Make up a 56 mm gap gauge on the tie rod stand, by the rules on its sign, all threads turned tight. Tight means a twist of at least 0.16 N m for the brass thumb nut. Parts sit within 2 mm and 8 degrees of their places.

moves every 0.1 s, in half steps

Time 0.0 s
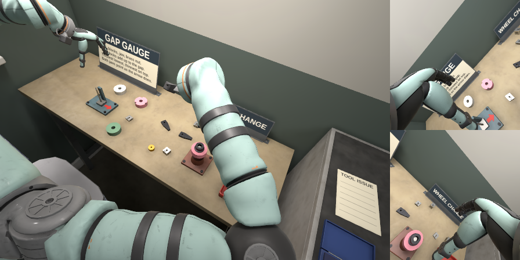C551 R518602348500600500555500583081t513490603i518589604m503590605e525573257 L421601405500600500445500417081t513510603i518411604m503411605e338574407

R498498499 L498498499m500501500
L504500497500502500500t500495501i500505501m500505500
L512506493502506501500
L528518487506514501500i500505501m500505500
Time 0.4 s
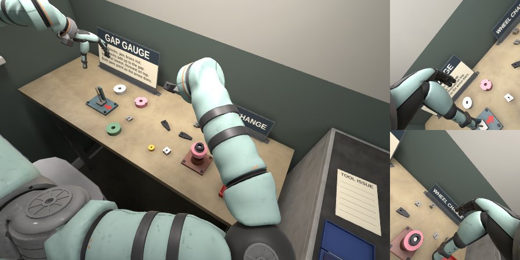C551 R518602348500600500555500583081t513490603i518589604m503590605e525573257 L423603405500600501442500419078t513506604i518416605m503415605e339575407

R499496497 L546530482508522502500t500495500i500504500m500505500
L559538479508530502500t500493501i500504501m500502500
L565544476511534501500t500480501i500512501m500506500
L568546473513534502500t500495501i500503500m500502500
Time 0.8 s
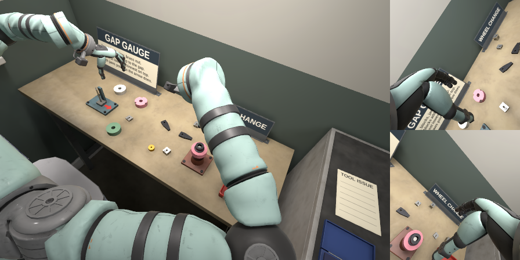C551 R518602348500600500555500583081t513490603i518589604m503590605e525573257 L437612400499600508425505434060t513494606i518424606m504420605e350584410

L570546474513534502500t500487500i500509500m500506500
L570548474511534501500t500510499i500494499m500499500
L570548474511534501500t500509499e555568491
L570548474511536501500
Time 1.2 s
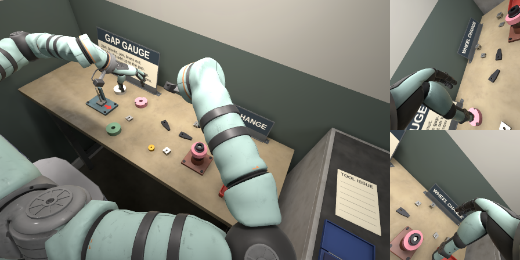C551 R518602348500600500555500583081t513490603i518589604m503590605e525573257 L453623395500599517410507457066t513499605i518421606m504420605e364596409

L569548476511536501500
L568548475512534499500
L568546475513534500500
L569548476513536502500
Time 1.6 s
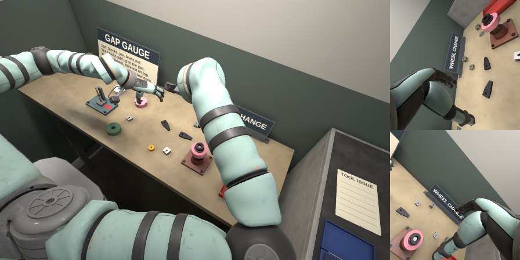C551 R518602348500600500555500583081t513490603i518589604m503590605e525573257 L469635390504597525402508483070t513502605i518419605m504420605e376607404

L569548476511536501500
L569546476511534501500
L568546475512534499500
L567546477512536499500
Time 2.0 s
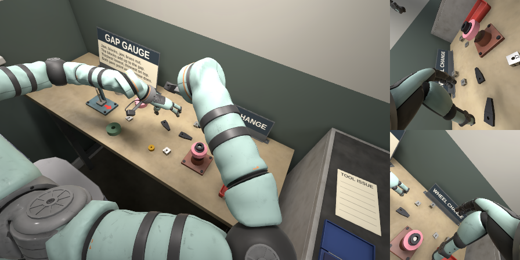C551 R518602348500600500555500583081t513490603i518589604m503590605e525573257 L485646385510594531401507510070t513502605i518419605m504420605e387612398

L569546477511536501500
L566544478511534501500
L559540479511530501500
L545530486509524500500
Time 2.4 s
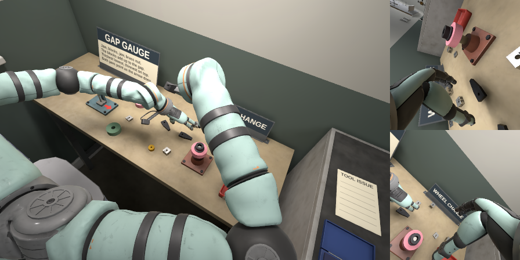C551 R518602348500600500555500583081t513490603i518589604m503590605e525573257 L500656380516592535406504534070t513502605i518419605m504420605e399614390

L528518492505516498500
L513508495
L501500498501502498500
hold
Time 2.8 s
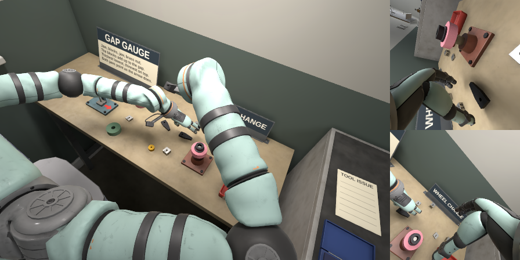C551 R518602348500600500555500583081t513490603i518589604m503590605e525573257 L503658379519591536408504539070t513502605i518419605m504420605e402614387

hold
L498496499
hold
L496498498
L495506496
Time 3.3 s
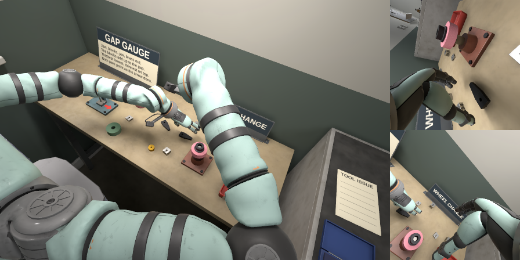C551 R518602348500600500555500583081t513490603i518589604m503590605e525573257 L503658379519591536408504539070t513502605i518419605m504420605e402614387

L495518493
L494530490499500502500
L494536490
L495530493
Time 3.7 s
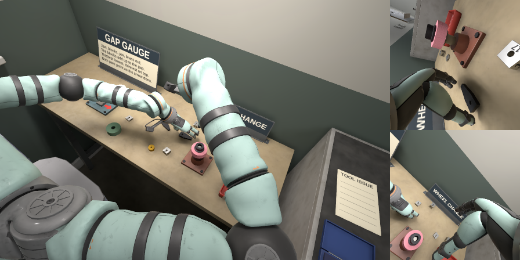C551 R518602348500600500555500583081t513490603i518589604m503590605e525573257 L503665378518592536408503539070t513502605i518419605m504420605e402618385

L497518496
hold
hold
L496496500m500501500
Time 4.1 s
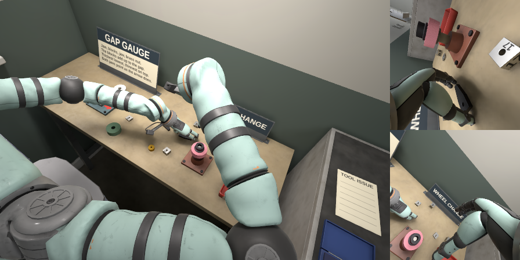C551 R518602348500600500555500583081t513490603i518589604m503590605e525573257 L503668377518592536408503539070t513502605i518419605m504420605e402619384

Lt500495500i500506500m500505500
Lt500490500i500510500
Li500504500m500505500
Lt500497500i500504500m500505500
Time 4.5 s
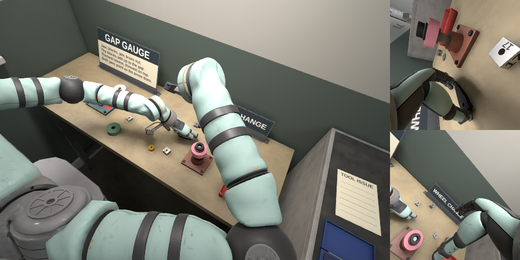C551 R518602348500600500555500583081t513490603i518589604m503590605e525573257 L502668377518592536408503539057t513495605i518426605m504424605e402619384

Lt500501500i500500499m500502500
Lt500497500i500505500
Lt500490500i500507500m500501500
Lt501486499i500509500m500503499
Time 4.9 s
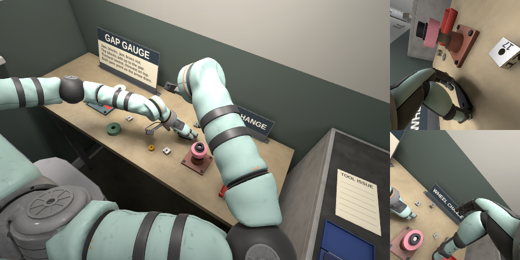C551 R518602348500600500555500583081t513490603i518589604m503590605e525573257 L502668377518592536408503539054t512494605i518427605m504427605e402619384

Lm500503500
Lt501486499i499511500m500504500
Li499513500m500504500
hold
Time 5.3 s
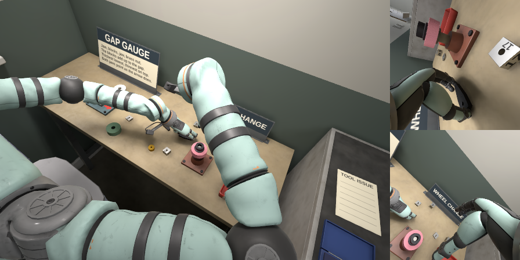C551 R518602348500600500555500583081t513490603i518589604m503590605e525573257 L502667377518592536408503539050t512492605i518427605m504432605e402619384

Lt501488499i500512499m500501500
Lt501489499i500511499
Lt501491499i500510499m500499500
L495494497t501493500i499508500m500498500
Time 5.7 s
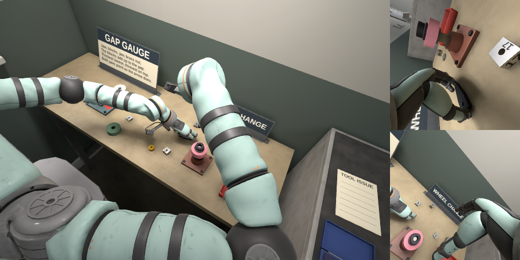C551 R518602348500600500555500583081t513490603i518589604m503590605e525573257 L502667377518592536408503539051t512493605i518427605m504432605e402619384

Lt501495500i499507500
Lt501496500i499506500m500498500
Lt501494500i500507500
Lt501489499i500509500m500501500
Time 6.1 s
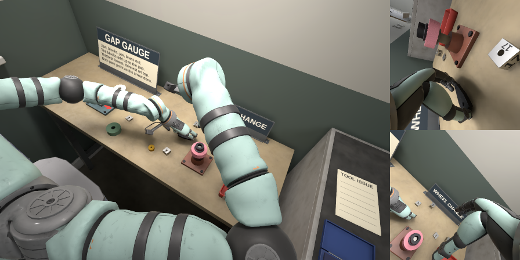C551 R518602348500600500555500583081t513490603i518589604m503590605e525573257 L502667377518592536408503539052t513494605i518427605m504430605e402619384

L496494498t501485499i500512500m500503500
L496484500
L490472502t500488499i499511499
L465468512t500491500i499510500m500499500
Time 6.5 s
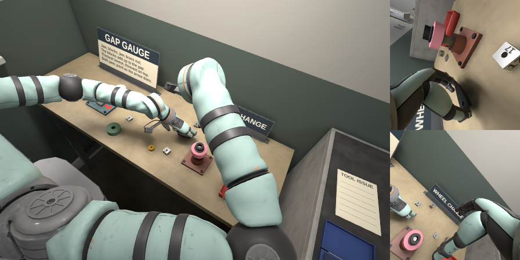C551 R518602348500600500555500583081t513490603i518589604m503590605e525573257 L501664378518592536408503539050t513492605i518427605m504433605e401618386

L437468525500502500500t500494500i499508500
L416468533t501495500i500507500m500498500
L405468536500502500500t501494500e415486557
L402468537500502500500t501490499i500510499m500501500
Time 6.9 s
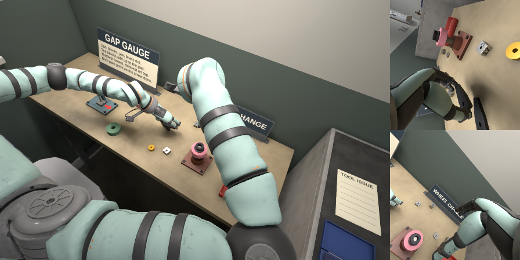C551 R518602348500600500555500583081t513490603i518589604m503590605e525573257 L483657385520591536409504541052t513493605i518427605m504431605e385617397

L404468538500502500500t501486499i499512499m500502500
L404470538499504502500t501485499i499512499
L404470538t501488499i499510500
L403468540500502500500t500491500i500508500m500499500
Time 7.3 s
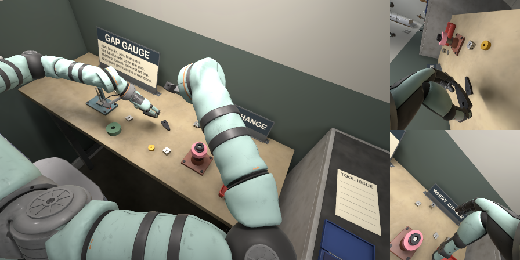C551 R518602348500600500555500583081t513490603i518589604m503590605e525573257 L462651394520591536410504543050t513492605i518427605m504433605e364612405

L401470539500502500500t500494500i500507500m500498500
L402468537499502502500t500496500i500507500m500497500
L402470537499502502500m500498500
L404468538500504500500t501491500i500509500m499500500
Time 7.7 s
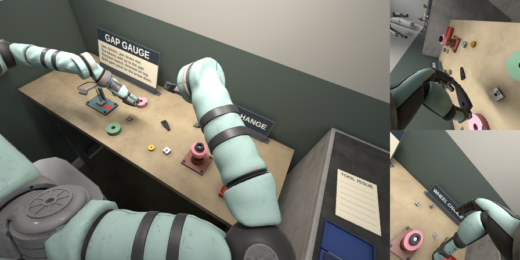C551 R518602348500600500555500583081t513490603i518589604m503590605e525573257 L441645402521591535410504544052t513493605i518427605m504430605e342604407

L404470538t501486499i499512499m500502500
L404472538499502502500t501484499i499512499m500503500
L404474538499502502500
L409480536498502499500t501487499m500501500
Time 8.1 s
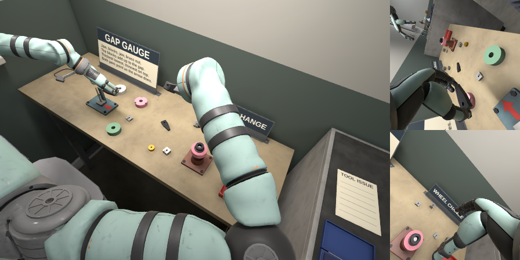C551 R518602348500600500555500583081t513490603i518589604m503590605e525573257 L420639410522591535411504546050t513492605i518427605m503433605e321594402

L417488533500502500500t501490499i500510500m500499500
L437494525t501493499i500508500m500498500
L462498515t501494500i500507500
L481498507t501495500i499506500m500498500
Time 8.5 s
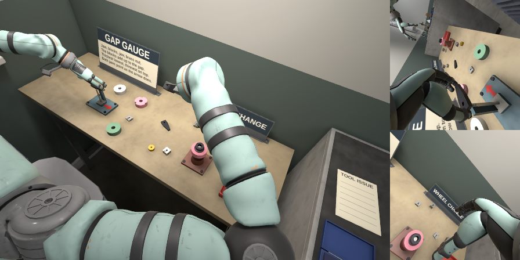C551 R518602348500600500555500583081t513490603i518589604m503590605e525573257 L408639415522591535412504547052t513493604i518427605m503431605e310588396

Lt501496500
Lt501493500i499507500
Lt500489500i500510500m500501500
Lt500487499i500511499m500502500
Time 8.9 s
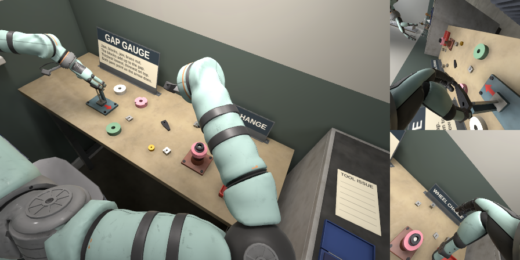C551 R518602348500600500555500583081t513490603i518589604m503590605e525573257 L408639415522591535412503547051t513493605i518427605m503431605e309587395

hold
Lt501487499i500512499
L501498498t501490499i500510500
Lt501493500i499508500m500499500
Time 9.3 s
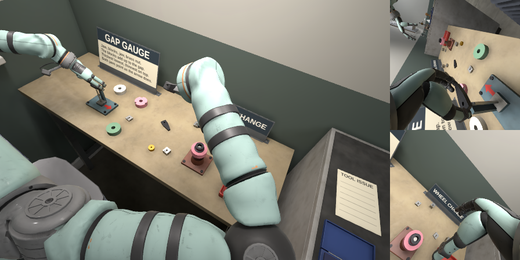C551 R518602348500600500555500583081t513490603i518589604m503590605e525573257 L408639415522591535412503547050t513492605i518427605m503432605e309587396

Lt501495500i499507500m500498500
Lt501496500i499506500
hold
L499500497t500491500i500509500m500501500
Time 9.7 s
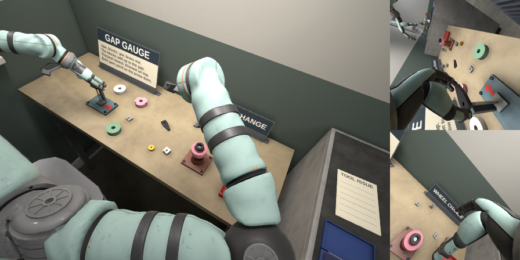C551 R518602348500600500555500583081t513490603i518589604m503590605e525573257 L408639415522591535412503547052t513493605i518427605m503430605e310587396

L499506497499500497500t500487499i500511500m500502500
L499512497
L498516499501500498500t501487499
L498520499t501490500i499510500
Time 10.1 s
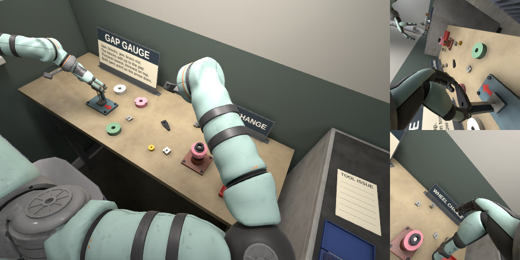C551 R518602348500600500555500583081t513490603i518589604m503590605e525573257 L408643416523591534412505547050t512492605i518427605m503432605e309589396

L499524497t502492500i499508500m500499500
L499534497t502494500i499507500
L499548497t502493500i499508500
L499556497t501489499i499510499
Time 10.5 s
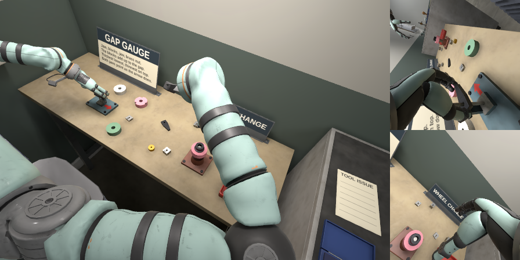C551 R518602348500600500555500583081t513490603i518589604m503590605e525573257 L408652415523591534412505547051t513493605i518427606m503431605e310594396

L499554497t501486499i500512499m500502500
L499540497t501485499i500512499
L499524497t501487499i500511500m500501500
L499512497t501493500i499506500
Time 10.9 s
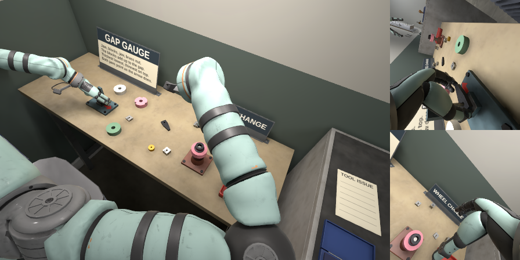C551 R518602348500600500555500583081t513490603i518589604m503590605e525573257 L408661415523591534412505547050t513493605i518427605m503433605e311600396

L499504497t500499500i500501500m500499500
Lt500501500i500499500m500498500
Lt500502500i500499500m500497500
Lt501502500i500498500m500496500
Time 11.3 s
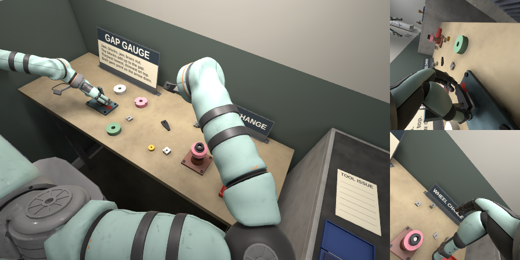C551 R518602348500600500555500583081t513490603i518589604m503590605e525573257 L408661415523591534412505547054t512495605i518426605m503431605e311600396

Lt501503500i500497500m500496500
Lt500506500i500494500m500491500
Lt500505500i500496500
hold
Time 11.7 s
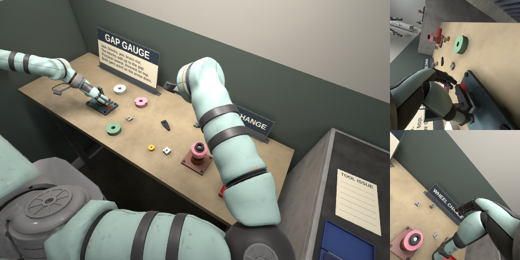C551 R518602348500600500555500583081t513490603i518589604m503590605e525573257 L408661415523591534412505547066t513500605i518421605m503422605e311600396

hold
hold
hold
L499488497
L499476497
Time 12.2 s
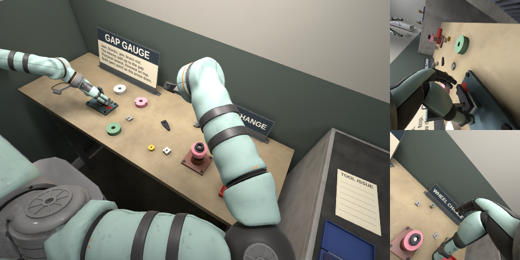C551 R518602348500600500555500583081t513490603i518589604m503590605e525573257 L408660415523591535412505547068t513501605i518421605m503421605e311600396

L501456498
L501438498
L498422499
L498416499
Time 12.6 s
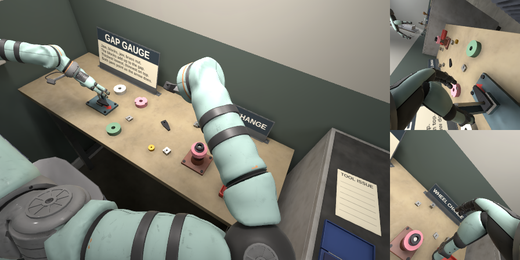C551 R518602348500600500555500583081t513490603i518589604m503590605e525573257 L408646415523591535412505547068t513501605i518421605m503421605e310593396

L499420497
L499432497
L500452500
L500472500
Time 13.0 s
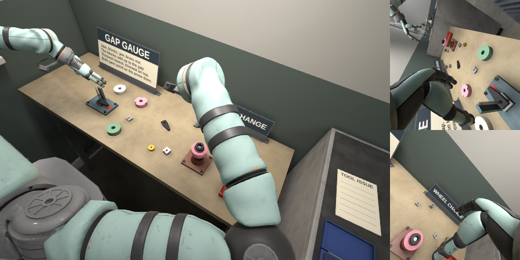C551 R518602348500600500555500583081t513490603i518589604m503590605e525573257 L408633415523591535412505547068t513501605i518421605m503421605e309586395

L498484499
hold
hold
hold
B501497498
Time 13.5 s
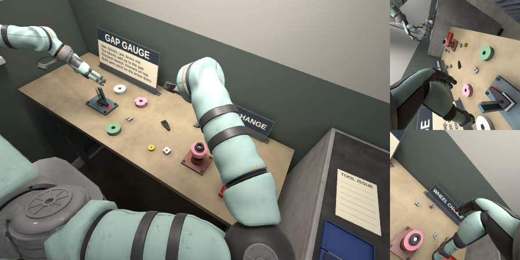C551 R518602348500600500555500583081t513490603i518589604m503590605e525573257 L408632415523591535412505547068t513501605i518421605m503421605e309585395

B502487491
B504473481
B506461472
B507451465
